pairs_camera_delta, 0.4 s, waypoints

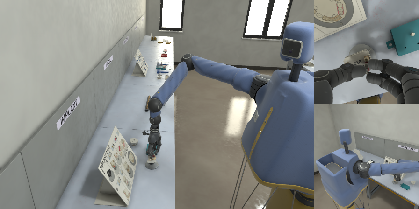R -27 337 1686, -6 92 39, 47 -32 83, 0, tips 0 -12 158, 15 11 161, -15 10 160. Base. Camera 1139, 4 -89 -45

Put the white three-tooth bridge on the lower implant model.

position x=+1 y=+2 z=+1 rotation rx=+0.0 ry=+0.0 rz=+0.1 grip=-1 thumb thumb_x=+0 thumb_y=+3 thumb_z=-2 index index_x=+0 index_y=-5 index_z=-2 middle middle_x=+0 middle_y=-2 middle_z=-2 | base forward=+0 left=+0 turn_left=+0.0
